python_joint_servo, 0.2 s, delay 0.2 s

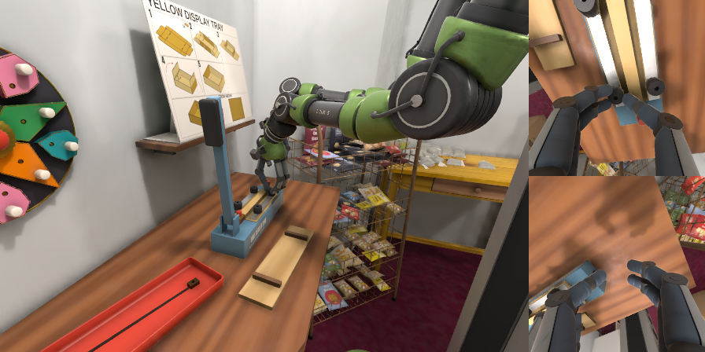R joints 13 6 89 39 -84 106, 529 -252 117, 0 0 -100, -48 -88 0, 29, tips 0 -23 145, 12 22 147, -12 22 147. L joints -40 13 76 -14 -54 -156, 488 -98 86, -5 2 -100, 93 -36 -6, 14, tips 0 16 145, 12 -15 146, -12 -14 146. Torso joints 826. Base. Camera 274 569 382, 31 -88 -35, -94 -34 2
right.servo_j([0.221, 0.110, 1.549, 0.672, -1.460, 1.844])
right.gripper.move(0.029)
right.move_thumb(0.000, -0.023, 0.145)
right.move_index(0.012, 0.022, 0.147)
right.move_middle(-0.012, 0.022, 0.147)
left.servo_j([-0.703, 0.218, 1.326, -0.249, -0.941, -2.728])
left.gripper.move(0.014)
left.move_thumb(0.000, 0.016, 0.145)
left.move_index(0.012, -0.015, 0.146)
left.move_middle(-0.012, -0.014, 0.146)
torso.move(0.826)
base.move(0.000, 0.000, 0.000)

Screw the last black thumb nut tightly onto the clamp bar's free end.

right.gripper.move(0.028)
right.move_index(0.012, 0.023, 0.147)
left.servo_j([-0.725, 0.234, 1.302, -0.392, -1.009, -2.458])
left.gripper.move(0.017)
left.move_thumb(0.000, 0.019, 0.145)
left.move_index(0.012, -0.017, 0.146)
left.move_middle(-0.012, -0.016, 0.146)
